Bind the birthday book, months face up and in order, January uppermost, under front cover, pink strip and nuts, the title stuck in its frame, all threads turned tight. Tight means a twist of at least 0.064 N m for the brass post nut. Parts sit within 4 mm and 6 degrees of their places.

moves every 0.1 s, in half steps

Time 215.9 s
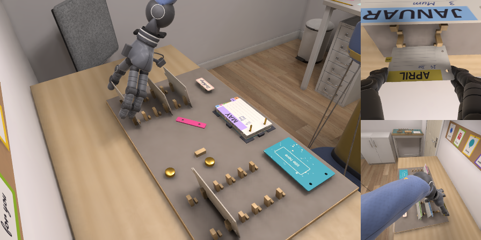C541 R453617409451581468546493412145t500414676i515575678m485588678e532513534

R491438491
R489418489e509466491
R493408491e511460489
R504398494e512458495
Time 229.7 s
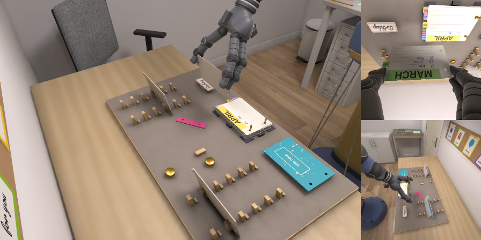C541 R523601417453582467548492412147t500410675i515574679m485585680e542493544

R612500454503500492500
R610502454504500494500
R610502454504498494500e503466404
R583518460507498490500e500484420
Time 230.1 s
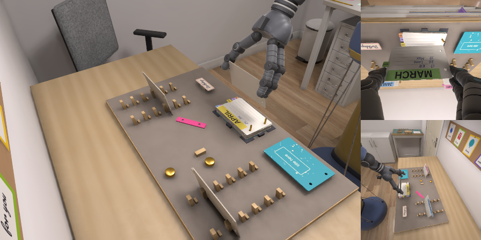C541 R546602409456585469547492412147t500410675i515574679m485585680e542484523

R537544467509500487500e486516445
R484558469513500483500e477540462
R447548462517500481500e479540464
R439542461519500481500e483536459
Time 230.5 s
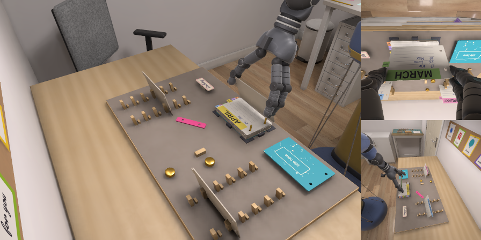C541 R545612401466591478547496412147t500410675i515574679m485585680e540488512

R450550468519500483500e484538453
R465552481515502487500e483538461
R478546496511502489500e486534479
R490530503505500492500
